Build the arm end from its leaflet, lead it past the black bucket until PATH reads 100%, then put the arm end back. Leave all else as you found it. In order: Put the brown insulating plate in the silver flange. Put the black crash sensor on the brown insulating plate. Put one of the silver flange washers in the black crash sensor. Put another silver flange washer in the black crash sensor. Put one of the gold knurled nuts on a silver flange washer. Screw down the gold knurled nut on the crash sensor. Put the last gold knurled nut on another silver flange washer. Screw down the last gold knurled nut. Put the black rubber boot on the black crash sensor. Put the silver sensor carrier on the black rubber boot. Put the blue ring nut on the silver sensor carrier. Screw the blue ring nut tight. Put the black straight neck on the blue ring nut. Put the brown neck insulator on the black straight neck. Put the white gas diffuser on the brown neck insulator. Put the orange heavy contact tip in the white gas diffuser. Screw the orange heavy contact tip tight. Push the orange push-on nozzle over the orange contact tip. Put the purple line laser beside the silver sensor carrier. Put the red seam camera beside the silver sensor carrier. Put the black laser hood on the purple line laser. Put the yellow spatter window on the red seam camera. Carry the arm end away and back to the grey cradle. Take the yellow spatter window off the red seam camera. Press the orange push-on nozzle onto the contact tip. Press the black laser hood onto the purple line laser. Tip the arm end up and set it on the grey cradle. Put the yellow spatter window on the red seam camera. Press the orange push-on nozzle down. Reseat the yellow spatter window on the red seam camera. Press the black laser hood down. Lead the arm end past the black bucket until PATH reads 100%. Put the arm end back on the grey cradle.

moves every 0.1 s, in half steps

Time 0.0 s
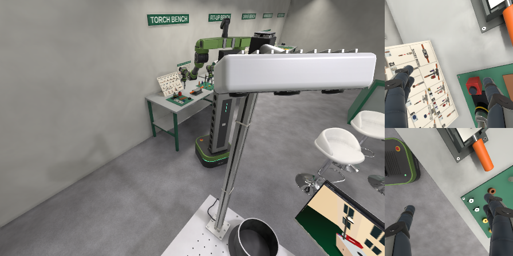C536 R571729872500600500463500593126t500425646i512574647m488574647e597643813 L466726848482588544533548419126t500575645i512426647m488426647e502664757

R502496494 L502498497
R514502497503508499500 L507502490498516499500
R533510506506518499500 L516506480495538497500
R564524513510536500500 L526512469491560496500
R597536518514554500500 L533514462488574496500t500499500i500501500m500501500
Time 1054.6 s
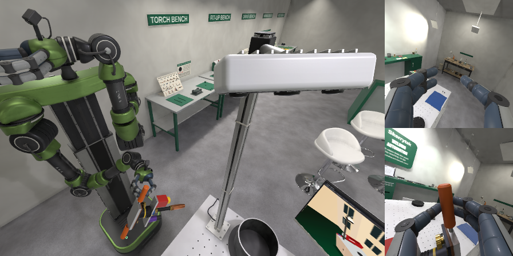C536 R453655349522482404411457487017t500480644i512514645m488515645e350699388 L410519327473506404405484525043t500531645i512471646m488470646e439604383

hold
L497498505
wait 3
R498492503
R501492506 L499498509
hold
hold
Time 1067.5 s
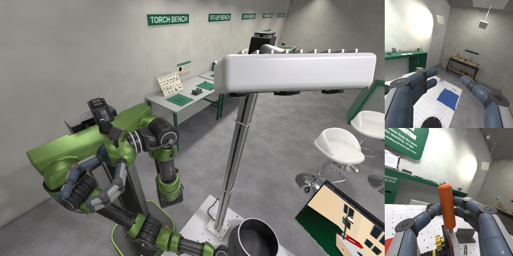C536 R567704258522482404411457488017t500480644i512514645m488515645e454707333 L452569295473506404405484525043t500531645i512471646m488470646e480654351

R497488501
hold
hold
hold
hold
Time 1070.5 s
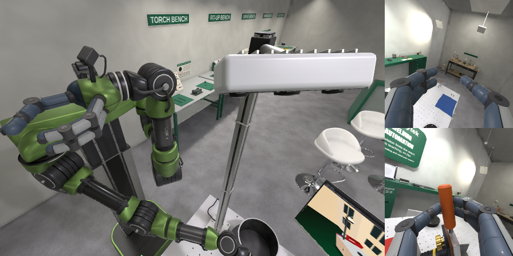C536 R567664258522482404411457488017t500480644i512514645m488515645e455669333 L452529295473506404405484525043t500531645i512471646m488470646e480615351

R495424504e508424496 L494434505e506440502
R495430504e508426496 L494440505e506446502
R495442504e508430496 L494450505e506456502
R495456504e505446496 L495464504
hold
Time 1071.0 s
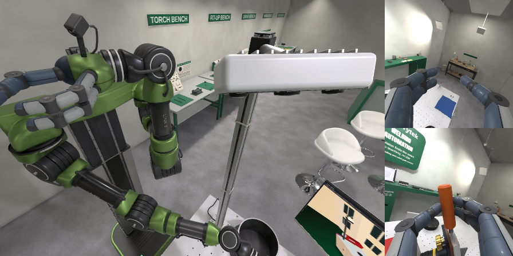C536 R567655258522482404411457488017t500480644i512514645m488515645e455658333 L452520295473506404405484525043t500531645i512471646m488470646e480605351

hold
hold
L495496507
hold
hold
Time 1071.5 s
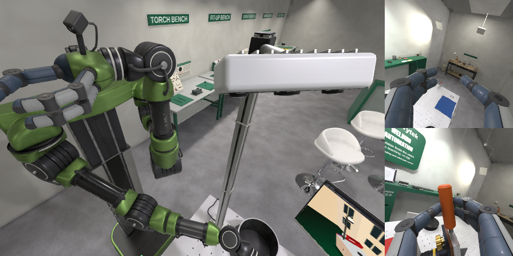C536 R567654258522482404411457488017t500480644i512514645m488515645e455656333 L452519295473506404405484525043t500531645i512471646m488470646e480604351

hold
B494500500
B481500500
B466500499
B453500499
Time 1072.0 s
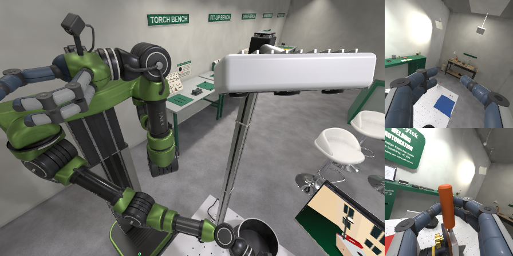C536 R561656262521482404411457488017t500480644i512514645m488514645e449657337 L447520299473506404405484526043t500531645i512471646m488470646e475604355

B444499499
B437499499
R489484505 B435499499
B438500499
B444500499
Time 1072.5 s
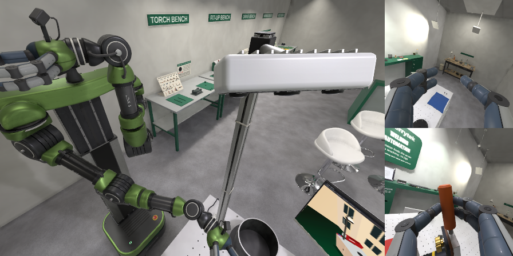C536 R533653283521482404411457488017t500480644i512514645m488515645e425657356 L418519321473506404405485526043t500531645i512471646m488470646e450604374

R503494495 B454500499
B466500499
B480500499
hold
R500494500
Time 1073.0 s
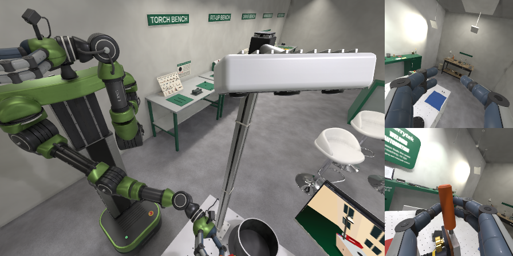C536 R524654290521482404411457489017t500480644i512514645m488515645e413656365 L409519328473506404405484526043t500531645i512471646m488470646e439604383

hold
hold
hold
hold
hold
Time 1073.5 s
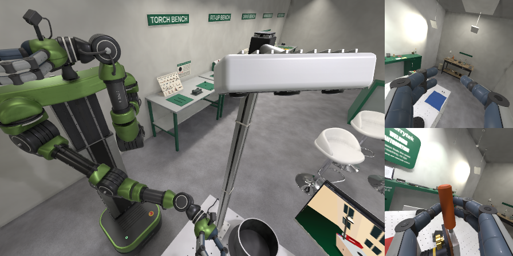C536 R524654289521482404411457489017t500480644i512514645m488515645e413657365 L410519328473506404405484526043t500531645i512471646m488470646e438604383

hold
hold
hold
hold
hold
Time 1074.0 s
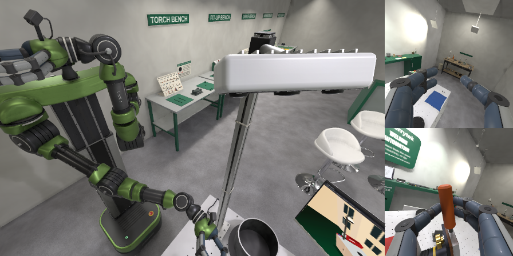C536 R525655289521482404411457489017t500480644i512514645m488515645e413656365 L411519327473506404405484526043t500531645i512471646m488470646e439604383

hold
hold
R492488504
L497498505
hold
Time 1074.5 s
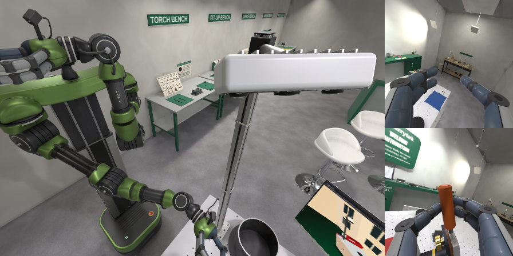C536 R524654289521482404411457489017t500480644i512514645m488515645e413657365 L410519328473506404405484526043t500531645i512471646m488470646e438604383

hold
hold
hold
hold
hold
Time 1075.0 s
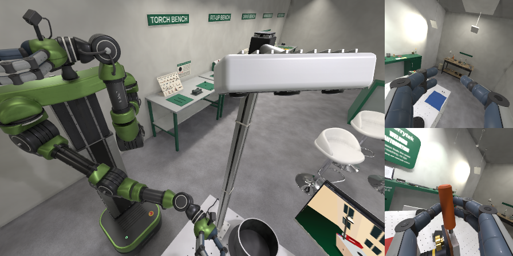C536 R524654289521482404411457489017t500480644i512514645m488515645e413657365 L410519328473506404405484526043t500531645i512471646m488470646e438604383

R495488504
hold
hold
hold
hold
R479488517 L514498512497496498500
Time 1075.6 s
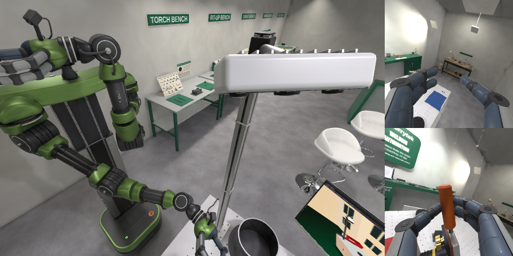C536 R524654289521482404411457489017t500480644i512514645m488515645e413657365 L410519327473506404405484526043t500531645i512471646m488470646e438604383

R463490528 L536498518492492497500
R447492541 L577500526486484493500
R437492549 L610502538481478489500
R432490555 L633506546479472488500
R431488557 L640508554477472487500
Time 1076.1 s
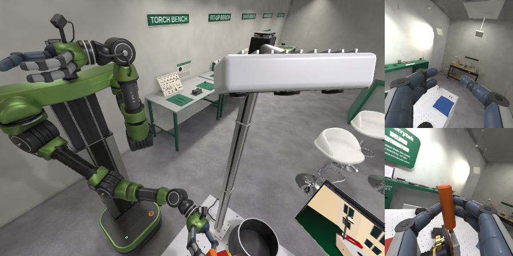C536 R516655295521482404411456488017t500480644i512514645m488515645e405668369 L425520331483499402402490518043t500531645i512471646m488470646e449607388

R430488559 L639514555479470485500
R430490556 L637520556479472485500
R428492555 L631524557481472485500
R428492555 L629530560481474485500
R428492555 L631536564484472484500
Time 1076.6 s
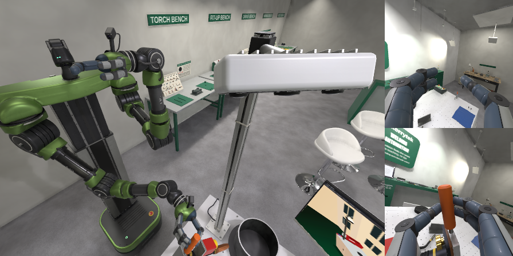C536 R504656306521482404411456488017t500480644i512514645m488515645e393680375 L453523341500486401400501500043t500531645i512471646m488470646e466616400

R428490555 L634540571484472484500
R430492556 L629544570486474485500
R429492553 L621548572486476485500
R429492553 L616554571487476486500
R429492553 L617558574487476486500
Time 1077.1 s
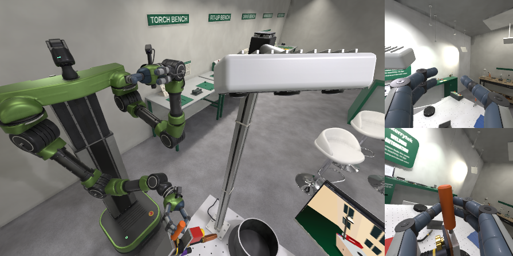C536 R491656316521482404411456488017t500480644i512514645m488515645e382688380 L478532353515476404402509483043t500531645i512471646m488470646e479629416

R429492553 L616564575488476489500
R429494553 L615568577488478489500
R429494553 L609574578490480490500
R429494553 L606578576488480492500
R429494553498498499500 L600584574489482495500
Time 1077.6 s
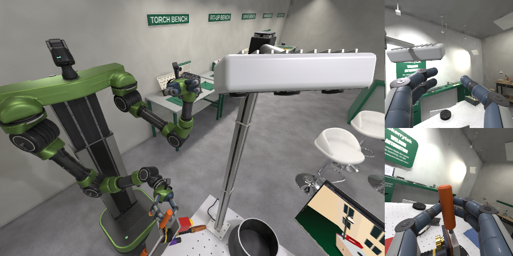C536 R479656326521482404411456488017t500480644i512514645m488515645e371693384 L501545367526467409406514468043t500531645i512471646m488470646e483644434

R429494553498496499500 L595588571491482496500
R431496557498494499500 L585590566491484499500
R436498560499494497500 L580592563491484499500
R444502566499492497500 L573596563490486500500
R455504571499492497500 L572602565491486503500
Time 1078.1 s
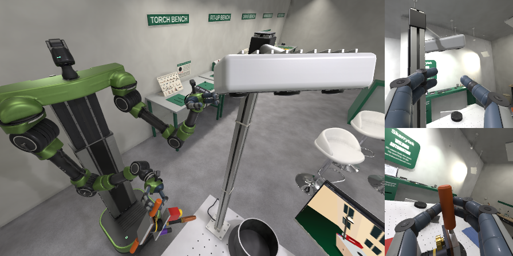C536 R467657337525482405411457485017t500480644i512514645m488515645e359697387 L519563380535461415410513457043t500531645i512471646m488470646e480660447

R470508574498492499500 L568608567491486503500
R487510579498492499500 L566612570489484505500
R502512577498492499500 L562618572489484505500
R515514576 L558624574490482508500
R526516571499492497500 L552630575490482508500
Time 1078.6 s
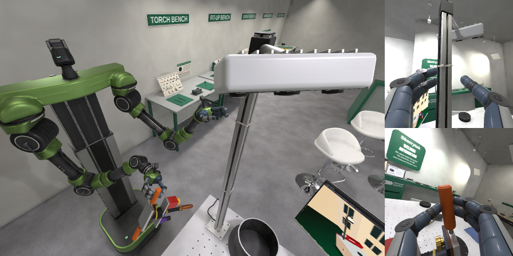C536 R465661352530482406412456480017t500480644i512514645m488515645e354698389 L533584393544457421415507448043t500531645i512471646m488470646e470674458

R535514568499492497500 L547632576489482509500
R540516565501492498500 L539634578489482509500
R542514563501492498500 L531634578488482511500
R536512554 L522636576488480511500
R528506544498494499500 L518636573488480511500
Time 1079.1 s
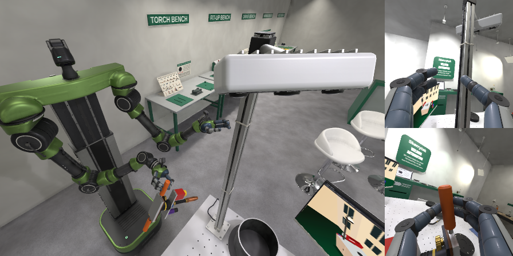C536 R473665364534482408413457476017t500480644i512514645m488515645e359697392 L542610408556455431421497438043t500531645i512471646m488470646e454686466

R516500526 L510634570488480511500
L504630568489480509500
R499494504 L497626564490480510500
L492626560489480512500
L487634557491478513500
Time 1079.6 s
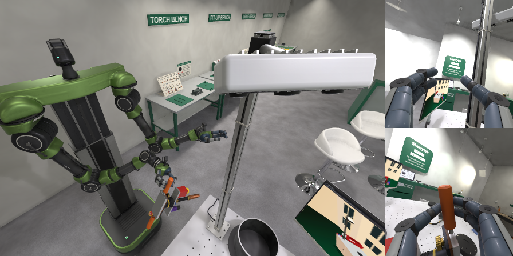C536 R476666368536481409414456475017t500480644i512514645m488515645e361696393 L544636421568454442431487429043t500531645i512471646m488470646e438695470

L481642555490478515500
L474646548489480516500
L471642538490482518500
L468638524491484520500
L466636513494486520500
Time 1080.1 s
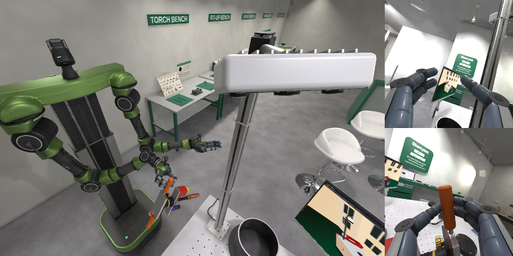C536 R476666368536481409414456475017t500480644i512514645m488515645e361696393 L541663430579459454442475422043t500531645i512471646m488470646e421699471

L462640505494488523500
L458646500496490524500
L452650496496492527500
L446652490498494528500
L441646486501494527500
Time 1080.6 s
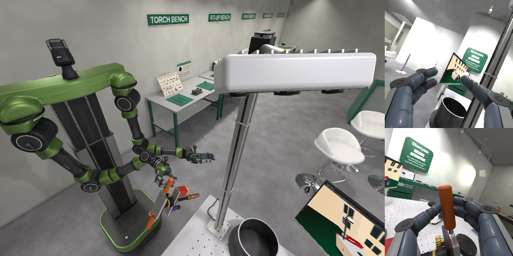C536 R476666368536481409414456475017t500480644i512514645m488515645e361696393 L534691430587471461452464420043t500531645i512471646m488470646e408700471

L440640485502496526500
L434638483503496527500
L426638480503498527500
L423630481505498525500
L422622480505500525500
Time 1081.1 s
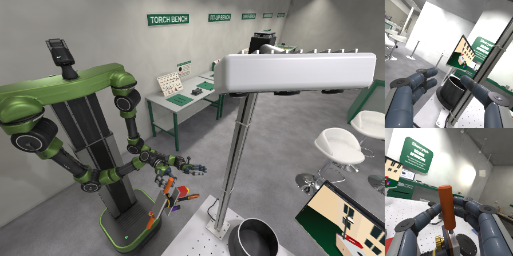C536 R476666368536481409414456475017t500480644i512514645m488515645e361696393 L522719427592487463461458418043t500531645i512471646m488470646e398700473

L417618479506502523500
L408620475506504523500
L401616468507508522500
L400604462508510520500
L423572471
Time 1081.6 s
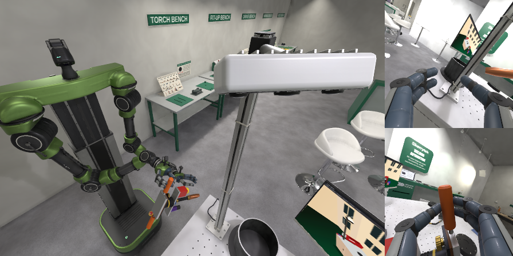C536 R476666368536481409414456475017t500480644i512514645m488515645e361696393 L506742421592502460465456417043t500531645i512471646m488470646e392699475

hold
L479514492502502504500
hold
L496500499
hold
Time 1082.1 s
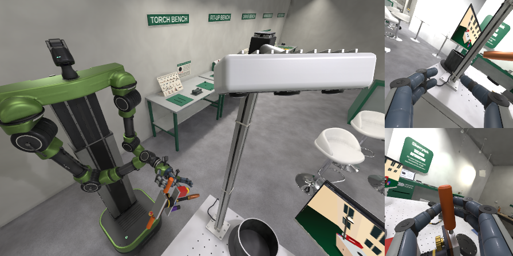C536 R476666368536481409414456475017t500480644i512514645m488515645e361696393 L500747419591507459466456417043t500531645i512471646m488470646e390698476

hold
hold
R495492497 L497496498
R493490495 L498496496
hold
hold
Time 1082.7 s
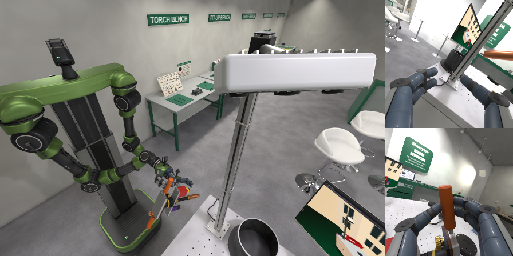C536 R476666368536481409414456475017t500480644i512514645m488515645e361696393 L500747419591507459466456417043t500531645i512471646m488470646e390698476

R496492499
hold
hold
L474498467498510499500
L449496433498520496500
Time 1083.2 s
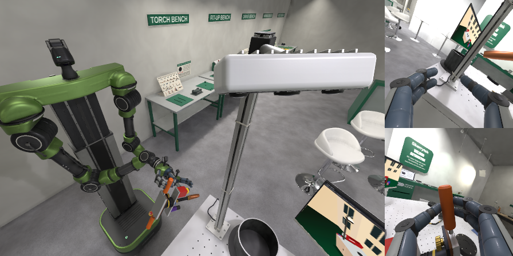C536 R476666367536481409414456475017t500480644i512514645m488515645e361696393 L500747418591507458465456417043t500531645i512471646m488470646e390698477

L426490400498530496500
L414484385496536495500
L411478380495540494500
L408472380493542493500
L405466381493542493500
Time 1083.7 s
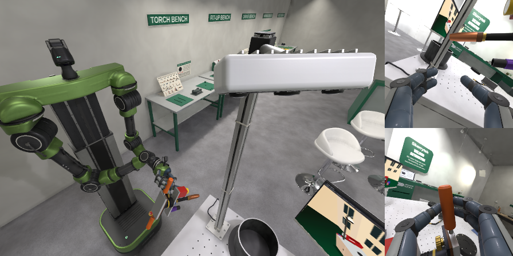C536 R476666367536481409414456475017t500480644i512514645m488515645e361696393 L485745397580503440447455428043t500531645i512471646m488470646e392698480

L403462384491542492500
L399456389490542490500
L397452392490540490500
L398448398490540490500
L399444403488538489500
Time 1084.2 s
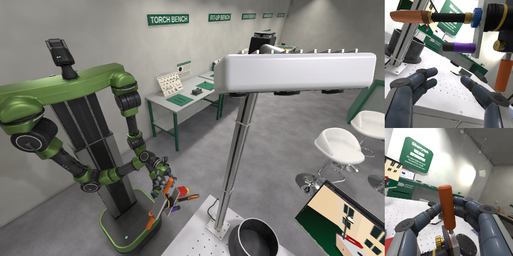C536 R476666367536481409414456475017t500480644i512514645m488515645e361696393 L467737376562495422428455446043t500531645i512471646m488470646e397699482

L404444414487536491500
L408444422487534491500
L422450436488528492500
L435460450492522494500
L456472469495516497500
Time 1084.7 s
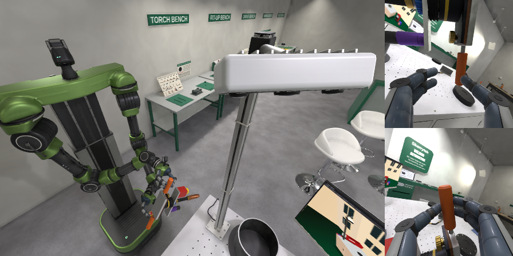C536 R476666367536481409414456475017t500480644i512514645m488515645e361696393 L451728361545486412417456465043t500531645i512471646m488470646e401699480

hold
hold
L494496498498502499500
hold
hold
